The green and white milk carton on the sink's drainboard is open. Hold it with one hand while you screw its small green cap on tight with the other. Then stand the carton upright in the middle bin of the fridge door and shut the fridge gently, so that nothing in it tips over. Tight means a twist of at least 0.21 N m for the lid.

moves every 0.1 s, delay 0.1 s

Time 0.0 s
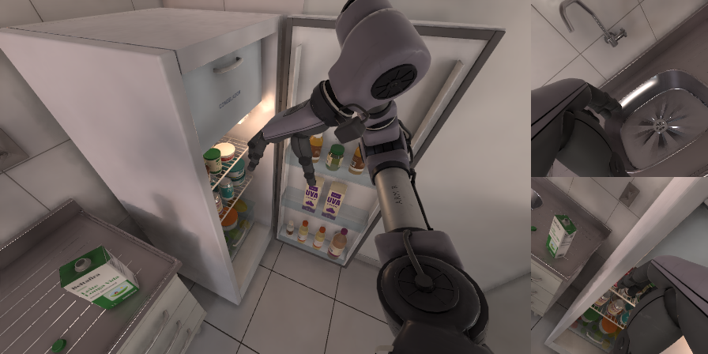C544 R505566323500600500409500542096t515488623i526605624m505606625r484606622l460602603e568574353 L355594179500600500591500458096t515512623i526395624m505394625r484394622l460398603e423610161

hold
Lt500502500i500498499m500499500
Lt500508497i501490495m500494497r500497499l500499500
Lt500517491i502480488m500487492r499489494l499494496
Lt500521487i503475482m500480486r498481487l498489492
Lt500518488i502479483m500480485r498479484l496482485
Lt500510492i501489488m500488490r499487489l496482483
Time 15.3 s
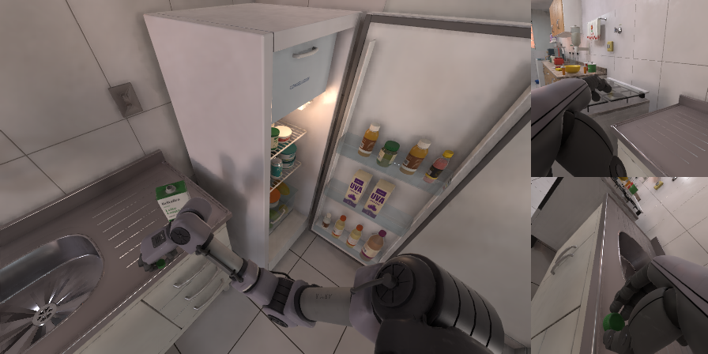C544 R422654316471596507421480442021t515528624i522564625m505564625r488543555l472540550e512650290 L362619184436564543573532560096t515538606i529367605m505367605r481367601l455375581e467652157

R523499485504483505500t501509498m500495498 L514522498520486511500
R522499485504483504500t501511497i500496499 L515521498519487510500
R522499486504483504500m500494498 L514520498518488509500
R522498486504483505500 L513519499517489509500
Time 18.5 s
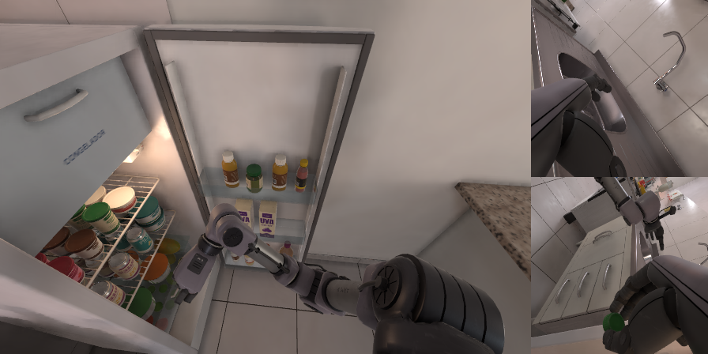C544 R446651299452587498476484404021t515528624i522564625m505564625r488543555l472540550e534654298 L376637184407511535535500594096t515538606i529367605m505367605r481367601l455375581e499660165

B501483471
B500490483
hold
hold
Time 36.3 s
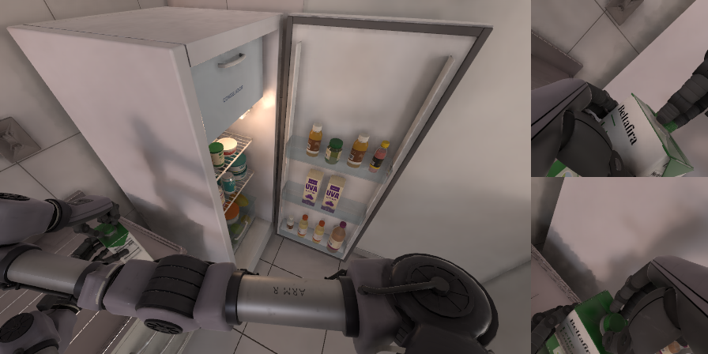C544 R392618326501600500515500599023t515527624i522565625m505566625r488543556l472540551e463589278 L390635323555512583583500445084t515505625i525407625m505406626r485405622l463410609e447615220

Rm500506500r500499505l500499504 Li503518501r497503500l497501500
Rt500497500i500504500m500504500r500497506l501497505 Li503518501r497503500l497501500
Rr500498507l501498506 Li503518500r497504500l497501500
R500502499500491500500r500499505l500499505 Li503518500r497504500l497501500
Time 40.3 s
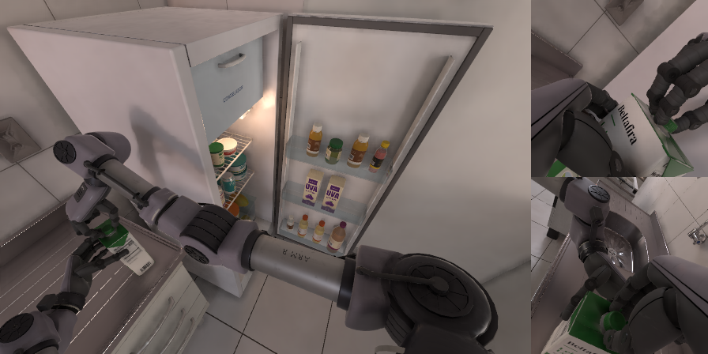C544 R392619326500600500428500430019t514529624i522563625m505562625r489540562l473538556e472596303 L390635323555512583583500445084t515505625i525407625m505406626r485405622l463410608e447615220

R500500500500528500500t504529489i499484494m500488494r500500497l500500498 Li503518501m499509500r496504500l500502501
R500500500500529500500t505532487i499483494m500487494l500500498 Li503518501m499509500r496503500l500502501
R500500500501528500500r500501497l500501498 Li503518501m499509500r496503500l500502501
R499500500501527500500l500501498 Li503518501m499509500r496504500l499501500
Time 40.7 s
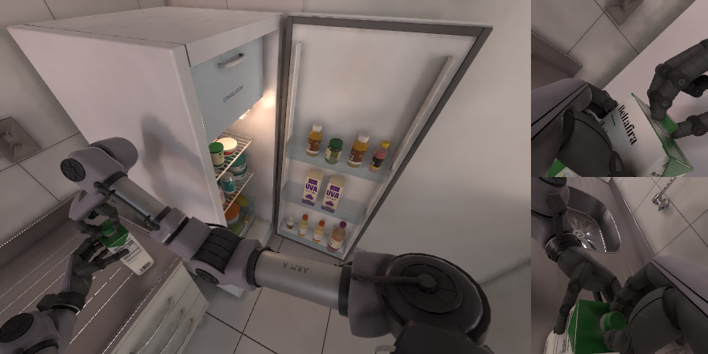C544 R392620326500600500406500466019t514529624i522563625m505562625r489540558l473538554e474609297 L390635323555512583583500445084t515505625i525406626m505406626r485405622l463411609e447615220

R499500499500527499500l500501498 Li503518501r496504500l499501500
R500500500500528499500r500501499 Li503519501r496504500l499500500
R500500500501528500500 Li503518500r496505501l499500500
R500500500501528500500i499482493r500502499l500501499 Li503518500m499509500r496505501l499500500
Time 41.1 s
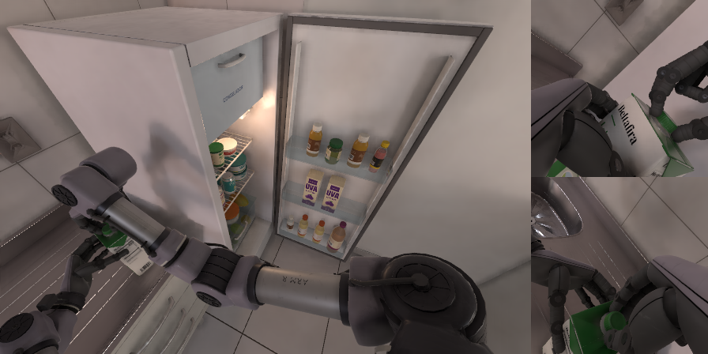C544 R392620326500600499400500503018t514529624i522563625m505562625r488541557l473539552e474613291 L390636323555512583583500445084t515505625i525407626m505406626r485405622l463412609e447615220

R500500499500528499500 Li503518500m499509500r496505501l499501500
R499500499500528499500 Li503518501m499509500r496504500l499501500
R500500500501528499500 Li503518501m499509500r496503500l499500500
R500500500501527499500 Li503518501m499509500r496503500l498500500
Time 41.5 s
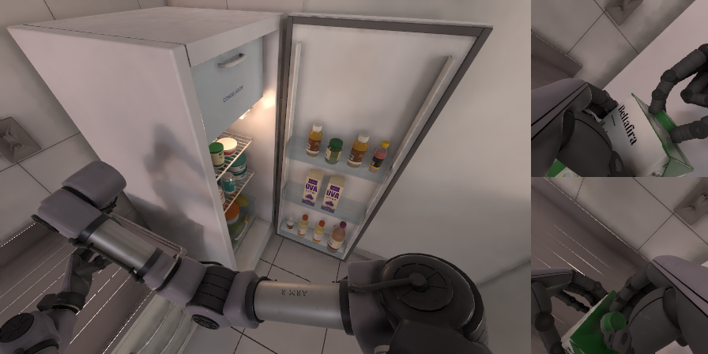C544 R392620326500600499413500549018t513529624i522563625m505562625r488543556l472540551e472614281 L390635323555512583583500445084t515505625i525407625m505406626r485406622l463412609e447615220

R500500500501528499500 Lt501471502i503518501r496504500l498500500
R500500499500528499500t507532487l500501500 Li503518501m499509500r496504500l499501500
R500500499500527499500 Li503518500m499509500r496504500l499501500
R500500499500528499500 Li503518500m499509500r496504501l499501500
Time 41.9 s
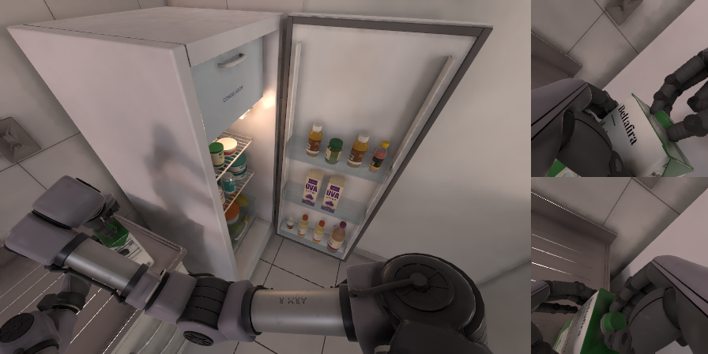C544 R392620326500600499441501580018t514529624i522563625m505562625r488543556l472540551e470611276 L390635323555512583583500445084t515505625i525407626m505406626r485405622l463411609e447615220

R500500499500528499500 Li503518500r496505501l499500500
R500500499500528499500 Li503518501m499509500r496504501l499500500
R500500499500528500500 Li503517501m499509500r496503500l499500500
R500500500500528500500t511531487m500485493 Li503517501m499509500r496503500l499501500
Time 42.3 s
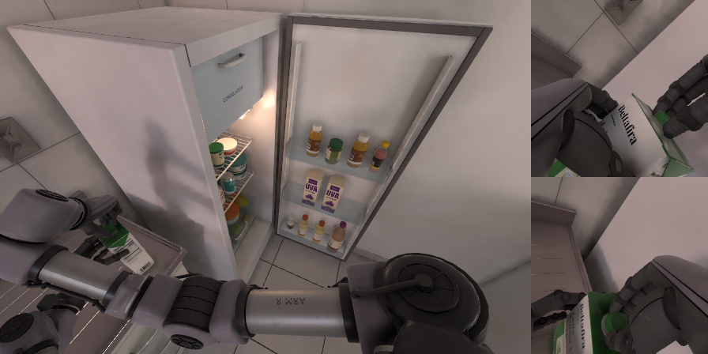C544 R392620326500600499479501598018t511530624i522562625m505564625r488543556l472540551e467603276 L390635323555512582583500444084t515505625i525407626m505406626r485405622l463410609e447615220

R501500500500522499500 Li503518500r496503500l500502501
R501500500500513499500t514531487i499484494m500484493 Li503518500r496504500l500501501
R501500499500508500500 Li503518500r496504500
R501500500500497500500 L500500500500500500500i503517500r496504500l499502500
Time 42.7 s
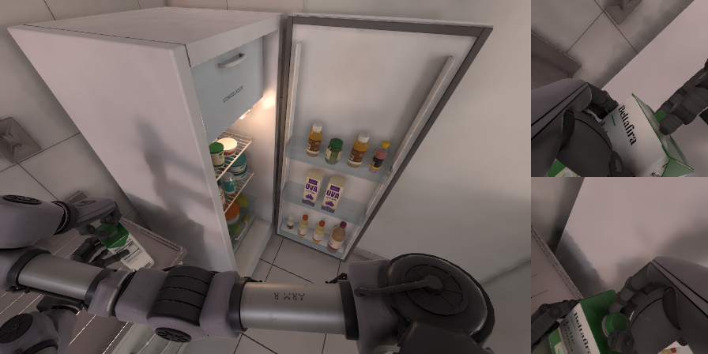C544 R392620326500600500505500600018t509529624i522561625m505564625r488543556l472540551e465595277 L390635323556511582583500444084t515505625i525407625m505406626r485405622l463411609e447615220

Rt515532487 Li503517500r496504500l499501500
L500500500i503518500m499509499r496504500l499500500
Li503518501r496505501l499499500
Rt515533486 Li503518501r496505501l499499500
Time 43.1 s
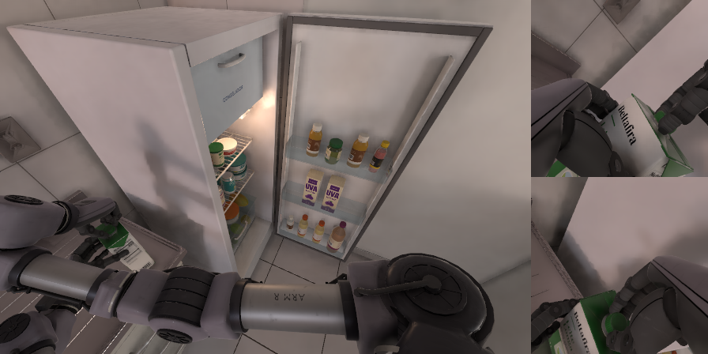C544 R392620326501600500501500600018t511529624i522561625m505563625r488543556l472540551e465598276 L390635323556512582582500443083t514505625i525407625m505406626r485405622l463412609e446614220

Rt508517495i499492497m500492497 Li503518501m499509500r496505501l499501500
Rt499500500i500499500m500499500 Li503518501m499509500r495504500l499501500
Rt499500500i500501500m500501500 Li503518501m499509500r495504500l499501500
Rt501500500 Lt503471502i503518500r495504500l498499500
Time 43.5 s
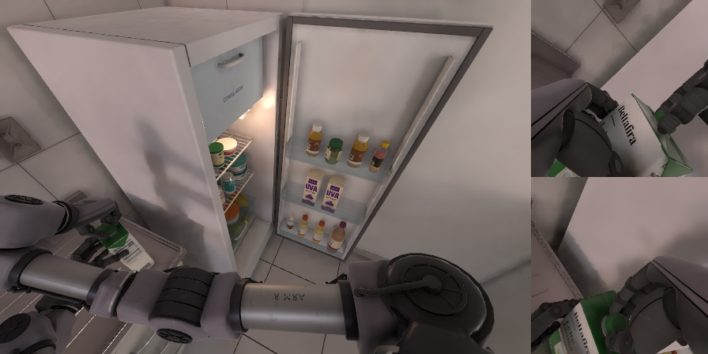C544 R392620326500600500501500600021t510527624i522561625m505564625r488543556l472540551e465597276 L390635323556512582582500443084t514505625i525407626m505406626r485405622l464413610e446614220

R500501499t502500500i500502500m500501500 Li503518500r496504500l498499500
Rm500501500 L500500500i503518500m499509499r496504500l498499500
Rt501496500i500505500m500504500 Li503517500r495504500l498500500
Rt503492500i501510500m500509500r500498505l500498504 Li503517501m499509500r496504501l498501500
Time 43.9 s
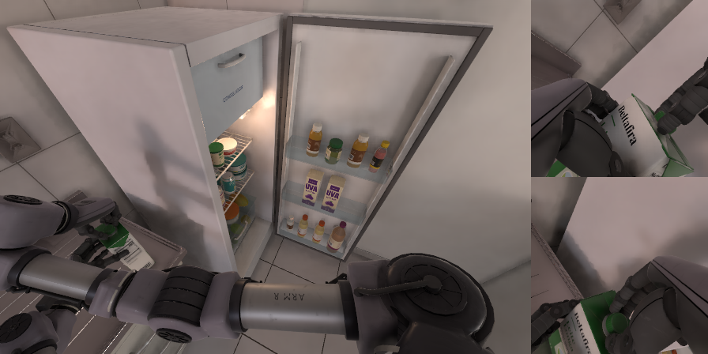C544 R392620326500600500502500600024t511526624i522564625m505566625r488543556l472540551e465597276 L390635323556512582583500444083t515505625i525407626m505407626r485406622l463411609e447615220

Rt503494500i501511500r500499505l501497505 Li503517501m499509500r496505501l498501500
Rt503497500i500505500m500504500r500499505l501498506 Li503518501m499509500r495505501l498501500
Rt502501500m500499500r500499505l500499505 Li503518500r495504500l498500500
Rr500499505 Li503518500r495504500l498500500
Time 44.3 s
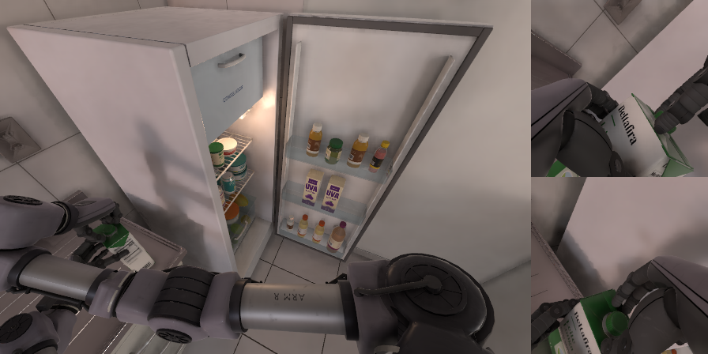C544 R392620326501600500502500600039t514520624i523574625m505574625r488542560l473538556e465597276 L390635323556512582583500444084t515505625i525407626m505406626r485405622l463411609e447615220

R500493501m500499500r500499504 Li503518500r495504500l498500500
R500480501l500500501 Li503518501m499509500r495504501l498501500
R501469502498497501500r500499501 L500499500i503518501m499509500r495504501l498501500
R504462504495493503500 L500497500i503518501m499509500r495504501l498501500
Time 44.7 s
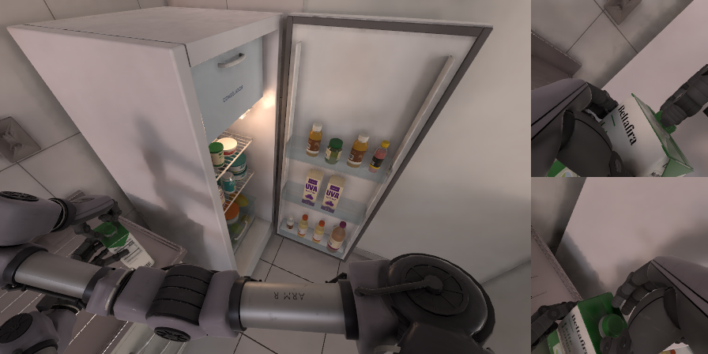C544 R392616326501600500502500600036t515521624i523573625m505572625r489541565l473538559e465595277 L390635323556512582583500444083t515505625i525407625m505406626r485405622l463410609e447615220

R508464506492487505500 L500490499i503518500m499509499r495504500l498501500
R511470507491480507500 L498477497i503518500m499509499r495503500l498501500
R513479505492476509500 L496474487501502500500i503518500m499509499r495503500l498501500
R513487499494474510500 L494481470501503500500i503517501m499509500r495504500l498501500
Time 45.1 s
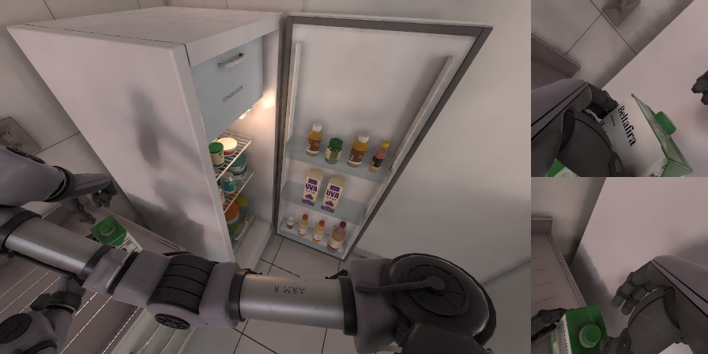C544 R395601328494599489482510598036t515521625i523573625m505572625r489540566l473538559e465595281 L390631322556512582583500444083t514505625i525407625m505406626r485405622l463410609e449617220

R512496492496474510500 L494492454501503500500t504471502i503517501m499509500r495505501l498501500
R511504487497474510500 L498497447501504500500i503517501m499509500r495505501l498501501
R512511483498473510500 L506499445i503518501m499509500r495505501l498501501
R512515480498473510500 L514499447i503518501m499509500r495504500l498501501
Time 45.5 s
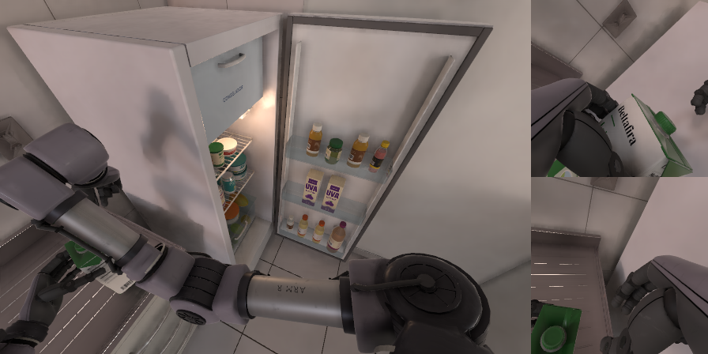C544 R400599324486597478443510582036t515521625i523573625m505572625r489540566l473538559e469607284 L388626304559512580580501440084t514505625i525407626m505406626r485405622l463410608e451628211

R513518478498474511500 L522500449500499500500t505471503i503518501m499509500r495504500l498502501
R515518476498473512500 L528501450500497500500t505471502i503518500m499509499r495504500l498501500
R517516476499473511500 L531504453501495500500i503518500m499509499r495504500l498501500
R518514476499474510500 L532509455502492499500i503518500m499509499r495504501l498501500
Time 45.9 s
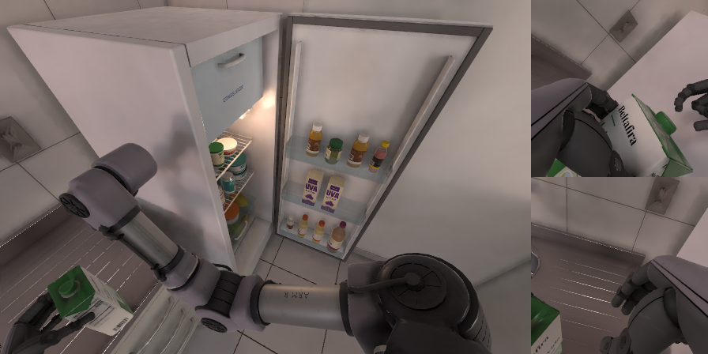C544 R407606313480593469412497547036t515521625i523573625m505572625r489540566l473538559e480625284 L398627279556513582582501443084t515505625i525407626m505406626r485405622l463411609e467648195

R520511477500474510500 L531516456501490499500i503518501m499509500r495504501l498501500
R522509477501473510500 L529525458501488500500i503518501m499509500r495505501l498501500
R522508477501473510500 L525534463501487500500t503471502i503518501m499509500r495504500l498501500
R523509477501473510500 L520541467501486500500i503518501m499509500r495503500l498501500
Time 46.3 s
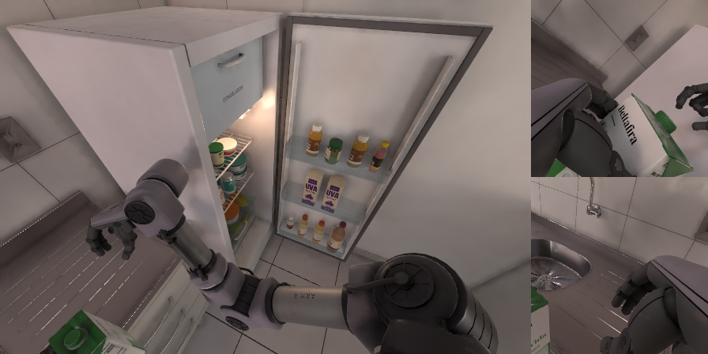C544 R416611302480591463402481508036t515521625i523573625m505572625r489540566l473538559e491636288 L411636260541512590591501458083t516505625i525407626m505406626r485405622l463411609e490659180

R524510476501473510500 L517546470501484500500i503518501m499509500r495503500l498501500
R524511475501473509500 L516547471501482500500i503518500r495504500l498501500
R523510476500475509500 L516542473501482500500i503518500r495504501l498501501
R519509480499481508500 L514533477501484500500i503518500r495504501l498501501
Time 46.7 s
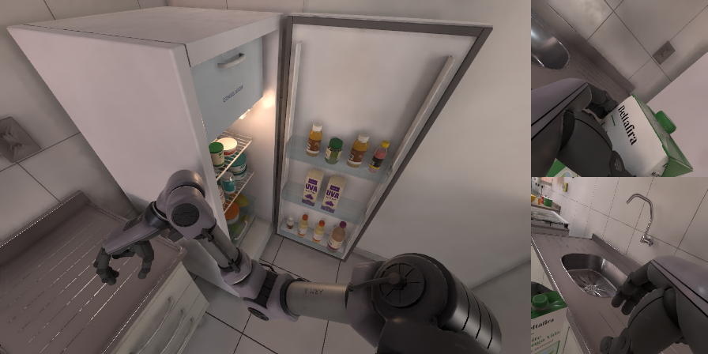C544 R427615291482589459411468468036t515521625i523573625m505572625r489540566l473538559e502643294 L418655247517512598598501483083t515505625i525407626m505406626r485405622l463410608e514660169

R514507485498486506500 L510524482501486500500t503471502i503518501m499509500r495505501l498501501
R509504489498490503500 L506516487501490500500i503518501m499509500r495504500l498503501
R505502494498494502500 L503509492501493500500i503518501m499509500r494503500l498502500
R502501498 Li503518500m499509499r495503500l498501500
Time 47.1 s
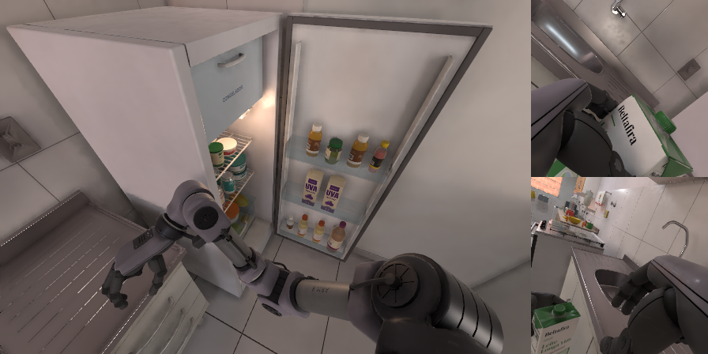C544 R433617284483587454422460452036t515521625i523573625m505572625r489540566l473538559e507646295 L421665239499510599600502501083t515505625i525407626m505406626r485405622l463411609e524657167

L500500500i503518500m499509499r495504500l498501500
L500499500i503518500m499509499r495504500l497500500
Lt502471502i503518501m499509500r495504501l497500500
Li503518501m499509500r495505501l497500500
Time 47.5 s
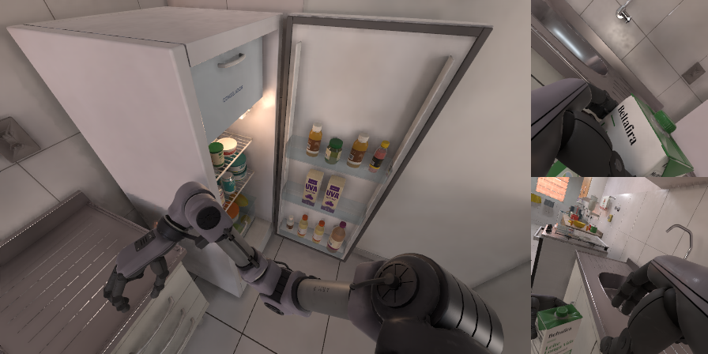C544 R434618284483587453422459452036t515521625i523573625m505572625r489540566l473538559e508646296 L421665239497510599600502503083t515505625i525407625m505406626r485405622l463412609e525657167

Li503518501m499509500r495505501l497501500
Li503518501m499509500r494504500l497501500 B500499497
Li503518501m499509500r494504500l497501500 B499497491
Li503518500m499509499r494504500l497500500 B498496485
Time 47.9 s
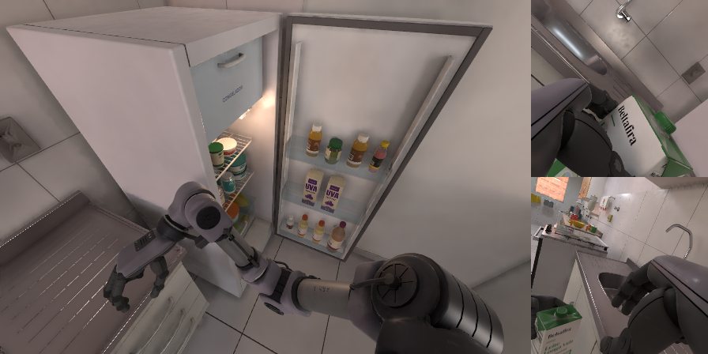C544 R434617284483587453422459452036t515521625i523573625m505572625r489540566l473538559e509646296 L421665239497510599600502502083t515505625i525407626m505406626r485405622l463412609e525657167

Li503518500m499509499r495504500l497500500 B498494478
Li503518500m499509499r495504501l497500500 B497492472
Li503518501m499509500r495505501l497501500 B496491467
Lt504471502i503518501m499509500r495505501l497501500 B495489461
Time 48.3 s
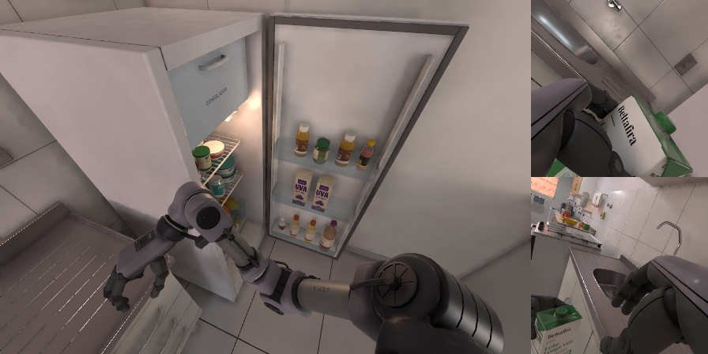C544 R434617284483587453422459452036t515521625i523573625m505572625r489540566l473538559e508646296 L421665239497510599600502502083t514505625i525407625m505406626r485405622l463410609e525657167

Li503518501m499509500r494504500l497502500 B495487456
Li503518501m499509500r494504500l497502500 B495486450
Li503518501m499509500r494504500l497501500 B494485444
Li503518500r494504500l497501500 B493483440
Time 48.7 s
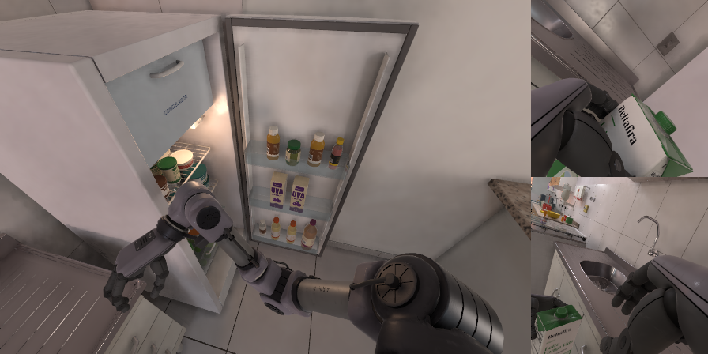C544 R434617284483587453422459452036t515521625i523573625m505572625r489540566l473538559e508646296 L421665239497510599600502502083t515505625i525407626m505406626r485405622l463411609e525657167

Li503518500m499509499r494504501l497501500 B492482436
Li503518500m499509499r494505501l497501501 B492481432
Li503518501m499509500r494505501l497501501 B491480428
Li503518501m499509500r494504500l498502501 B491479424
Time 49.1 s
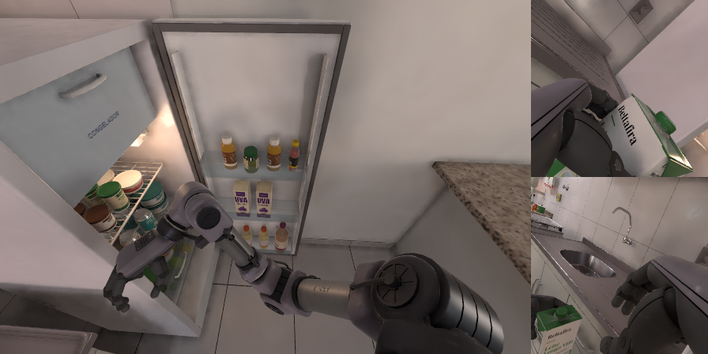C544 R434617284483587453422459452036t515521625i523573625m505572625r489540566l473538559e511646297 L421665239497510599600502502083t515505625i525407625m505406626r485405622l463410608e525657168

Li503518501m499509500r494504500l498503501 B491478422
Li503518501m499509500r494504500l497502500 B490478420
Li503518501m499509500r494504501l497502500 B490477419
Li503518500m499509499r494505501l497501500 B490477419
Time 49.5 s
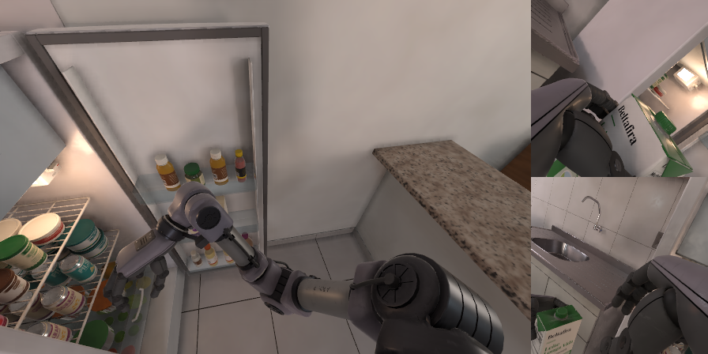C544 R434617284483587453422459452036t515521625i523573625m505572625r489540566l473538559e512646298 L421665239497510599600502502084t515505625i525407626m505406626r485405622l463411609e525657168

Li503518500m499509499r494505501l497500500 B490477416
Li503518500m499509499r494504500l497500500 B490477416
Li503518501m499509500r494503500l497501500 B490477415
Li503518501m499509500r494503500l497501500 B490477417
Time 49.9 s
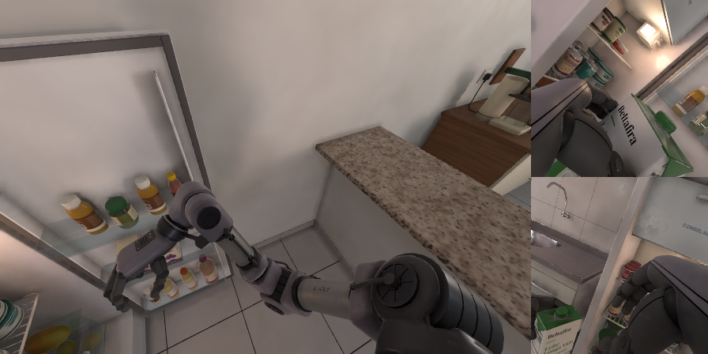C544 R434617284483587453422459452036t515521625i523573625m505572625r489540566l473538559e508646296 L421665239497510599600502502083t515505625i525407625m505406626r485406622l463411609e525657167

Li503518501m499509500r494504500l497502500 B490477419
Li503518501m499509500r494504500l497501500 B490478421
Li503518500r494504500l497501500 B490478422
Li503518500r494505501l497501500 B490479423
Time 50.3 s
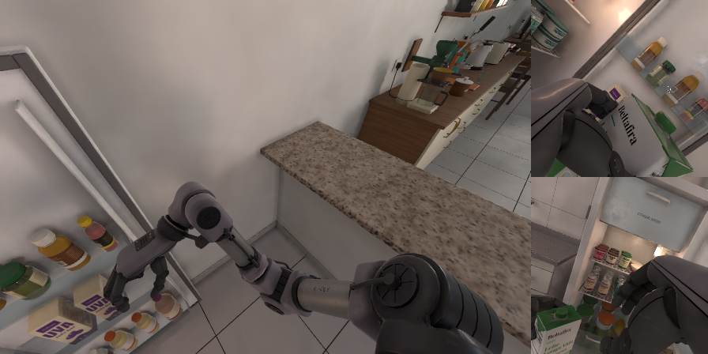C544 R434617284483587453422459452036t515521625i523573625m505572625r489540566l473538559e512646298 L421665239497510599600502502084t515505625i525407626m505406626r485405622l463410609e525657168

Li503518500m499509499r494505501l497501500 B491480426
Li503518501m499509500r494505501l497501500 B492480428
Li503518501m499509500r494504500l497501501 B493481434
Li503517501m499509500r494504500l497501501 B493483438
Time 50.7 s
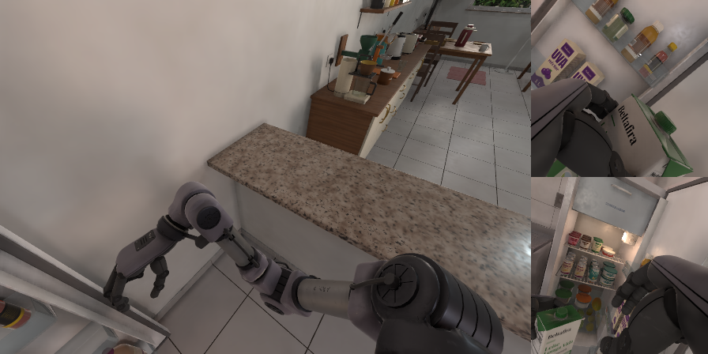C544 R434617284483587453422459452036t515521625i523573625m505572625r489540566l473538559e511646297 L421665239497510599600502502083t515505625i525407625m505406626r485406622l463410608e525657168

Lt503471502i503518500m499509499r494504500l497502501 B493484441
Li503518500m499509499r494504501l497503501 B494485447
Li503518500m499509499r494505501l497502500 B494486452
Li503517501m499509500r494505501l497502500 B495488457
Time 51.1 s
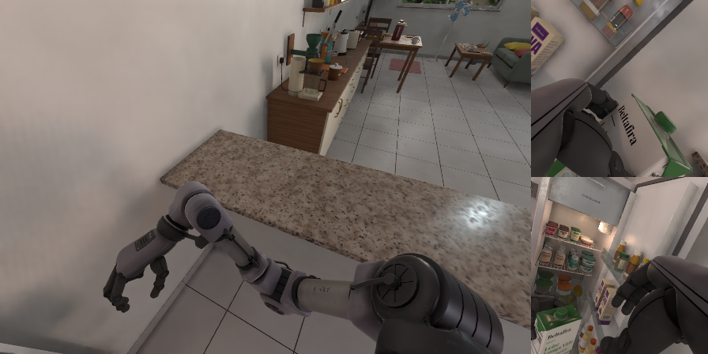C544 R434617284483587453422459452036t515521625i523573625m505572625r489540566l473538559e510646297 L421665239497510599600502502083t515505625i525407625m505406626r485405622l463411609e525657167

Li503517501m499509500r494504500l497501500 B496489462
Li503518501m499509500r494503500l497500500 B497491468
R499500500 Li503518501m499509500r494503500l497500500 B497493474
Li503518500r494504500l497501500 B498495480
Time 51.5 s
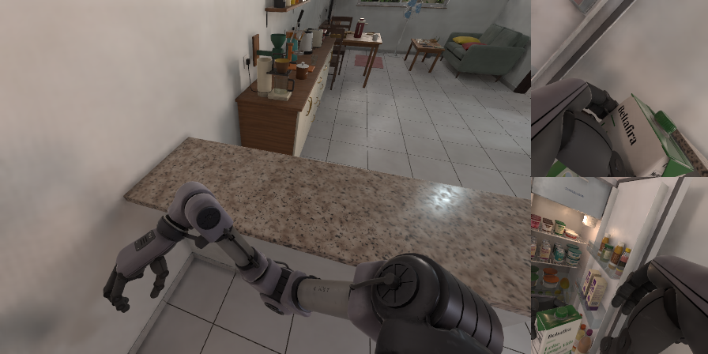C544 R434617284483587453422459452036t515521625i523573625m505572625r489540566l473538559e508646296 L421665239497510599600502502083t515505625i525407626m505406626r485406622l463412609e525657167

Li503518500m499509499r494504500l497501500 B498496486
Li503518500m499509499r494504500l497502500 B499498493
Li504517501m499509500r494505501l497501500
R499500499500499500500 Li504517501m499509500r494505501l497501500
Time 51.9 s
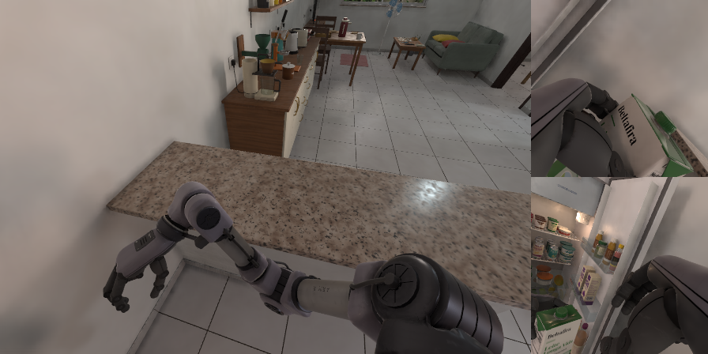C544 R434618284483587453422459452036t515521625i523573625m505572625r489540566l473538559e508646296 L421665239497510599600502502083t515505625i525407625m505406626r485405622l463411609e525657167

Li504517501m499509500r494505501l497501500
Li503518500m499509499r494504500l497501500
Li503518500m499509499r494504500l497501500
Li504518501m499509500r494504500l497501501
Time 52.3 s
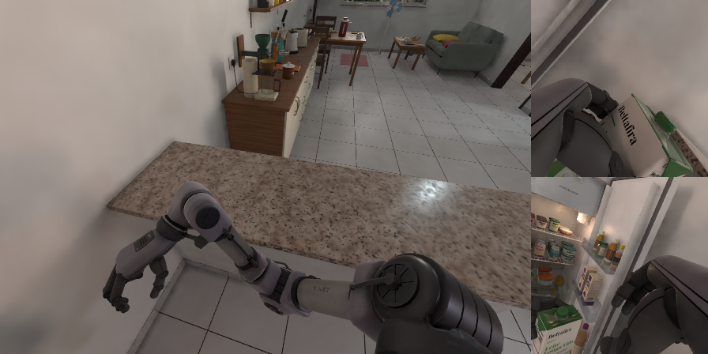C544 R433618284484587453423459451036t515521625i523573625m505572625r489540566l473538559e508646296 L421665239497510599600502502083t515505625i525407625m505406626r485405622l463410608e525657167

Li504517501m499509500r494504501l497502501
Li504517501m499509500r494505501l497502501
Li504518501m499509500r494505501l497503501
Li504518501m499509500r494504500l497502500
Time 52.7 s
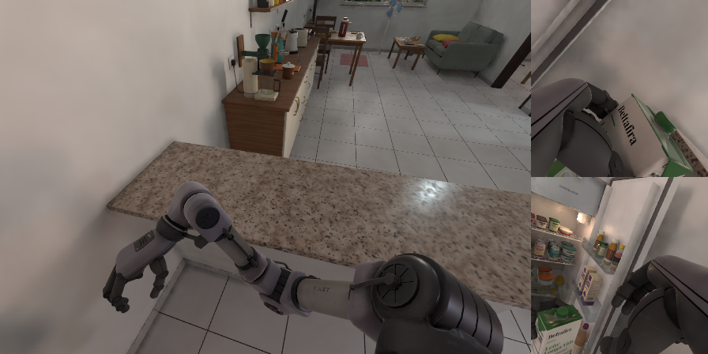C544 R433618284484587453423459451036t515521625i523573625m505572625r489540566l473538559e508646296 L421665239497510599600502502084t515505625i525407625m505406626r485405622l463410609e525657167

L499504497500498500500t503471502i504518500m499509499r494504500l497502500
L498513490500495500500i504518500m499509499r494504500l497501500
L496524481500490500500i504518500m499509499r494504500l496501500
L491534472500483500500i504518501m499509500r494504500l496500500
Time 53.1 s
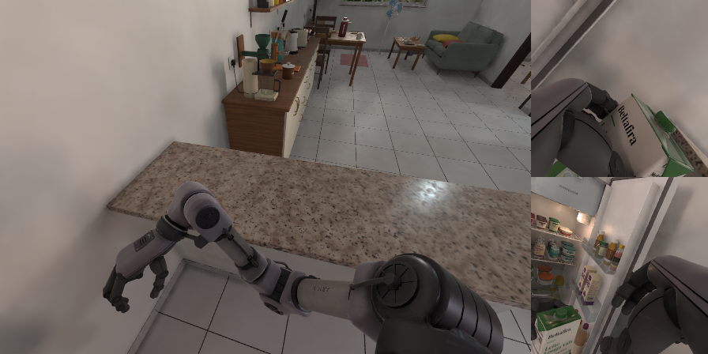C544 R433618284484587453423459451036t515521625i523573625m505572625r489540566l473538559e508646296 L421670236492510599600502508083t515505625i525407625m505407626r485406622l463412609e526657163

L487538467499477499500i504518501m499509500r494505501l496500500
L483535465499472499500i504518501m499509500r494505501l496500500
L482526468500473500500i504518501m499509500r494505501l496501500
L485514476500478501500i504518500m499509499r494504500l496502500e498501503
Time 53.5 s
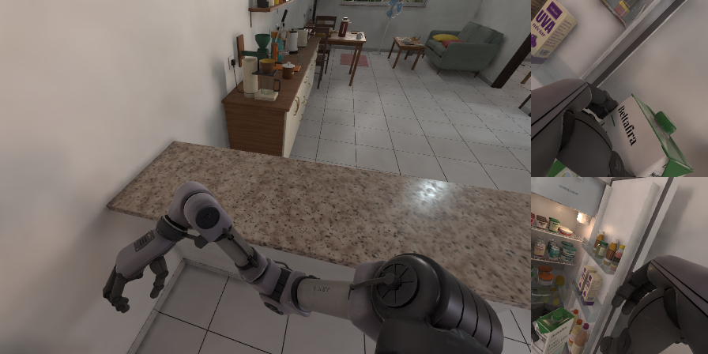C544 R433618284484587453423459451036t515521625i523573625m505572625r489540566l473538559e508646296 L413685221458511590591501542083t515505625i525407626m505406626r485405622l463411609e528656161

L487507481500482500500i504518500m499509499r494504500l496501500e497502501
L489506483501483500500i504518500m499509499r494504500l496501500
L483502478501480500500i504517501m499509500r494504500l496500500
L474495471500476500500i504517501m499509500r494504500l496500500
